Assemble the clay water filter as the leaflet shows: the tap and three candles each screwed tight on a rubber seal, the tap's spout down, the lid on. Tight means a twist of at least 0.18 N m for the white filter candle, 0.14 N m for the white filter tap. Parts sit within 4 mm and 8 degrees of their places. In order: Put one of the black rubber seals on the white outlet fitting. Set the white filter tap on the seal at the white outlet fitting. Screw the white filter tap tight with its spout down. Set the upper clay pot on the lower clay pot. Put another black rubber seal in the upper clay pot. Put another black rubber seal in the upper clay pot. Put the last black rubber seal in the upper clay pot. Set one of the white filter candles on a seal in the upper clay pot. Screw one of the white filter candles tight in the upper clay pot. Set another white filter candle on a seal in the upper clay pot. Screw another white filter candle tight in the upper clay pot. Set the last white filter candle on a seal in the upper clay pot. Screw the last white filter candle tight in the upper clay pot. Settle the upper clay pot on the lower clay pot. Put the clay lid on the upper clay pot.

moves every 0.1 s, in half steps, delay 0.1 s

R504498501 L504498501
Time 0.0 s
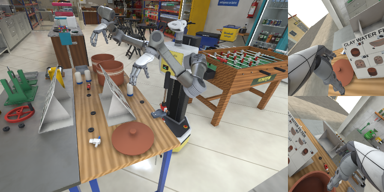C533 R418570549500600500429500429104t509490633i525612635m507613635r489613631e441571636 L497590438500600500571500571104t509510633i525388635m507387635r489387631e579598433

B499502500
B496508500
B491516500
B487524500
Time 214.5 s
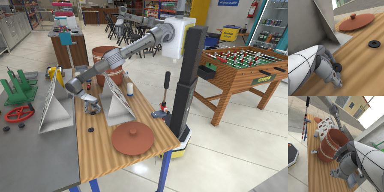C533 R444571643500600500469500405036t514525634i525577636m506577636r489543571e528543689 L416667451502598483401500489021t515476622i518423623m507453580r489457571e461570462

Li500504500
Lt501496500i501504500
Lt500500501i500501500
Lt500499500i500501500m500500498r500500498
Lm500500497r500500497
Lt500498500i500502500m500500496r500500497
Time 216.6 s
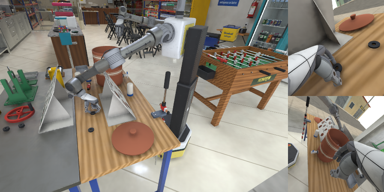C533 R444571643500600500469500405036t514525634i525577636m506577636r489543571e528543689 L416666451502598483401500489016t516472622i517427624m507453575r489455567e461569461

hold
L503494501
hold
L504494501
L504492501
L503488501
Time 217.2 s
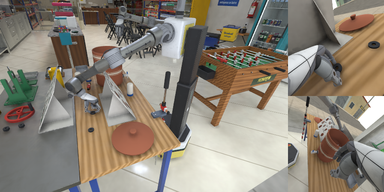C533 R444571643500600500469500405036t514525634i525577636m506577636r489543571e528543689 L416666451502598483401500489016t516472622i517427624m507453575r489455567e461569461

L503482501
L504478501
L504478501
L503482501
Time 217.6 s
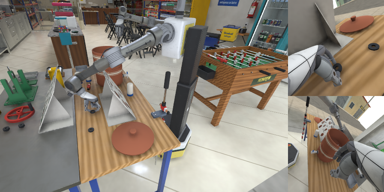C533 R444571643500600500469500405036t514525634i525577636m506577636r489543571e528543689 L416663451502598483401500489016t516472622i517427624m507453575r489455567e461566459

L502488499
hold
L503496501
hold
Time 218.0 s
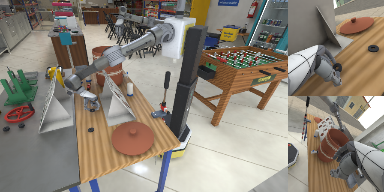C533 R444571643500600500469500405036t514525634i525577636m506577636r489543571e528543689 L416661451502598483401500489016t516472622i517427624m507453575r489455567e462565458

hold
hold
L504488501
L504476501
L502456499
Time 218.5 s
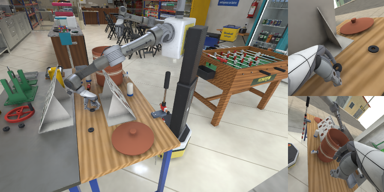C533 R444571643500600500469500405036t514525634i525577636m506577636r489543571e528543689 L416659451502598483401500489016t516472622i517427624m507453575r489455567e462564458

L503438501
L503422501
L504414501
L504412501
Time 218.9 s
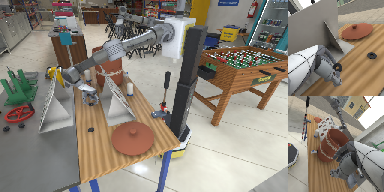C533 R444571643500600500470500405036t514525634i525577636m506577636r489543571e528543689 L416645451501598482401500489016t516472622i517427624m507453575r489455567e463555454

L504412501
Re493502494 L502412499e502448495
L502410499
L503410501
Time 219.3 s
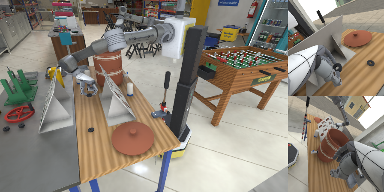C533 R444571643500600500470500405036t514525634i525577636m506577636r489543571e528543689 L416627451501598482401499489016t516472622i517427624m507453575r489455567e466541450

L503412501
L504412499
L504412501
L504414505
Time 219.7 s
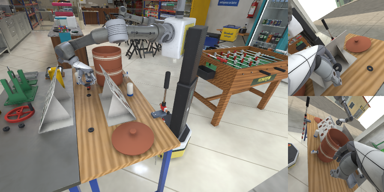C533 R444571643500600500469500405036t514525634i525577636m506577636r489543571e528543689 L416608451501598483401500489016t516472622i517427624m507453575r489455567e469530448

L504420511
L507430531
L513444553499502498500
L518458579500504500500
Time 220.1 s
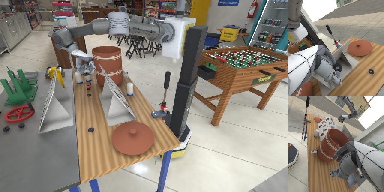C533 R444571643500600500469500405036t514525634i525577636m506577636r489543571e528543689 L416591456501598482401500490016t516472622i517427623m507453575r489455567e471522448

L521470599502506499500
L523476609502506499500e478506516
L522478611502506499500e468508524
L522478613502506499500e465512528
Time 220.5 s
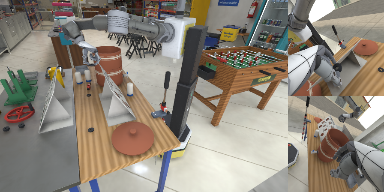C533 R444571643500600500470500405036t514525634i525577636m506577636r489543571e528543689 L420585477500598482400499494016t516472622i517427623m507453575r489455567e470520449

L522480613502506499500e462516531
L522478613502506499500e455514540
L522478613502506499500e453516545
L522480613502506499500e450520550
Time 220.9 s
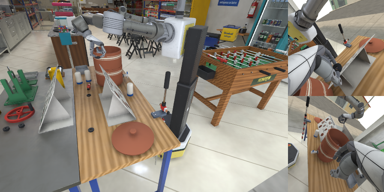C533 R444571643500600500470500405036t514525634i525577636m506577636r489543571e527543689 L424580501499598482400499499016t516472622i517427623m507453575r489455567e463522455

L525482614501504497500e447524558
L523484615502504499500e447520564
L522488613502506499500e448512572
L522492613502506499500e449508581
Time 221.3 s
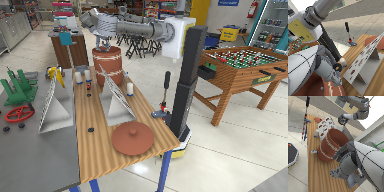C533 R444571643500600500469500405036t514525634i525577636m506577636r489543571e528543688 L428577525499598482400499503016t516472622i517427623m507453575r489455567e453525467

L525496614502506499500e452502586
L524500613502506499500e456502589
L523504609502506499500e460508589
L519518593503504501500
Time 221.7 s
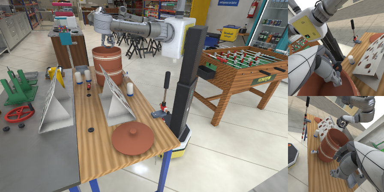C533 R444571643500600500469500405036t514525634i525577636m506577636r489543571e527543689 L433576549499598482400500508016t516472622i517427623m507453575r489455567e444525483

L517534568503504501500
L511552541
L508568521
L505574507
